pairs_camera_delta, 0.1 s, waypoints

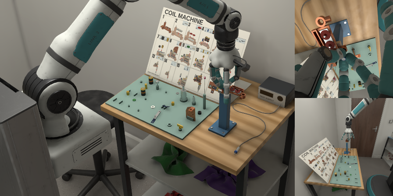R 263 -47 1643, 6 80 59, -93 -17 32, 2, tips 0 -8 146, 89 -29 145, 5 7 146, -6 9 146, -89 -30 144. Base. Camera 1162, -6 -80 -59

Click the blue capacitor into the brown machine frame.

position x=+1 y=+0 z=+1 rotation rx=+0.1 ry=-0.2 rz=+0.2 grip=+1 thumb thumb_x=+0 thumb_y=+18 thumb_z=-12 index index_x=+1 index_y=+0 index_z=+0 middle middle_x=-14 middle_y=-14 middle_z=-13 ring ring_x=+12 ring_y=-16 ring_z=-13 little little_x=+0 little_y=+1 little_z=+1 | base forward=+0 left=+0 turn_left=+0.0
